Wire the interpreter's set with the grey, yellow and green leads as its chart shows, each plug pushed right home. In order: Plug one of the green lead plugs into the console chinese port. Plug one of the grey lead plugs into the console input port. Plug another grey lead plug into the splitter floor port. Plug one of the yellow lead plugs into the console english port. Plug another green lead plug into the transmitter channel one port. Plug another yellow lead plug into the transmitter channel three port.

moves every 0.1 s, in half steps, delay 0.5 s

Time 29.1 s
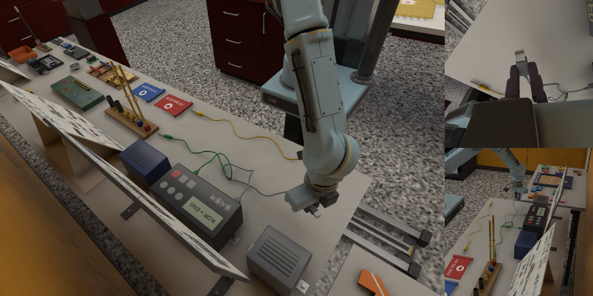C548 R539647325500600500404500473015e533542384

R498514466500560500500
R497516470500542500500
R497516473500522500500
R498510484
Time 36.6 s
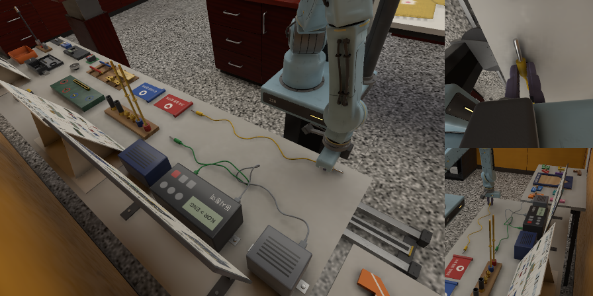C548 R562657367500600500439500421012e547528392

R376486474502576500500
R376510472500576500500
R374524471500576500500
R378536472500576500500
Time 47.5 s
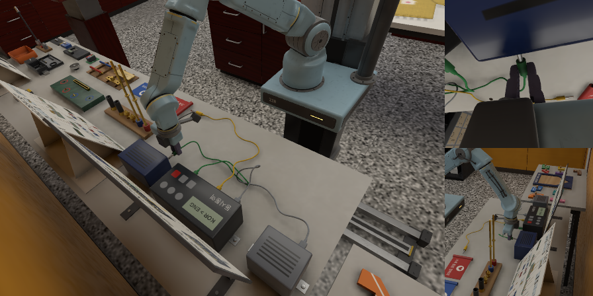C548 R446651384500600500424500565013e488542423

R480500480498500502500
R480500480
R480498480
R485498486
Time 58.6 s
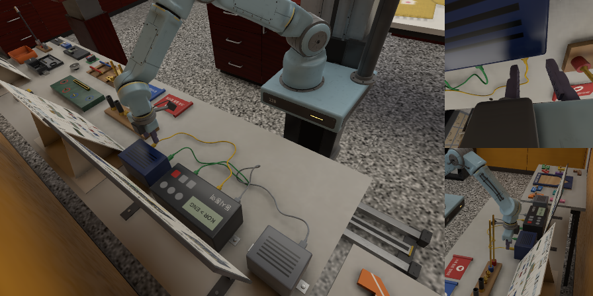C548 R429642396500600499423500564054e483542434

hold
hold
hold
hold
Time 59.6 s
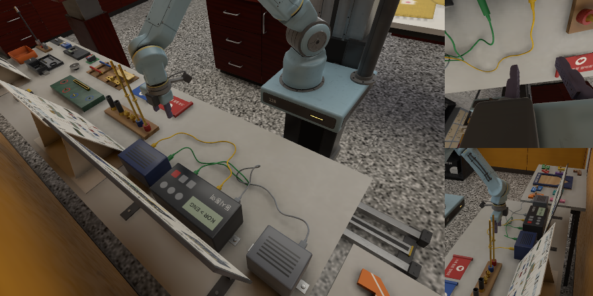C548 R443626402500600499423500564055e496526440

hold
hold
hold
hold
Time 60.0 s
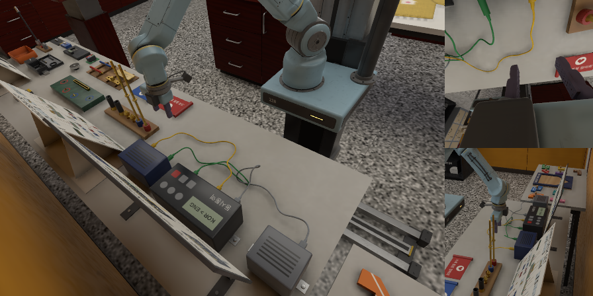C548 R443626402500600499423500564055e496526440

hold
hold
hold
hold
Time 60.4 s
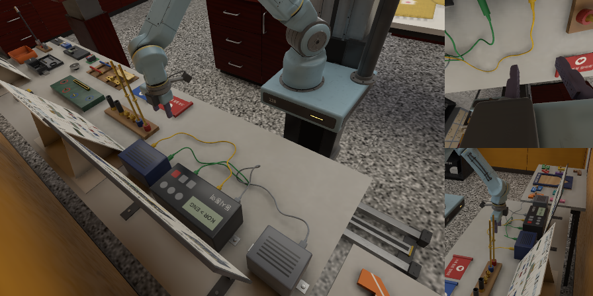C548 R443626402500600499423500564055e496526440

hold
hold
hold
hold
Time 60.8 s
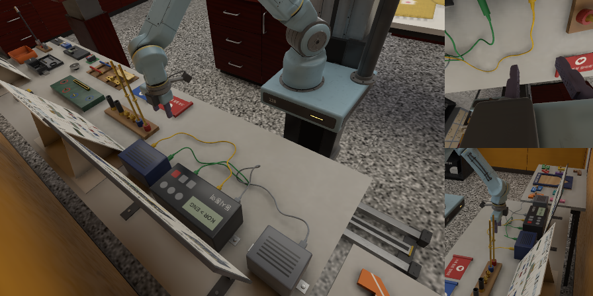C548 R443626402500600499423500564055e496526440

done
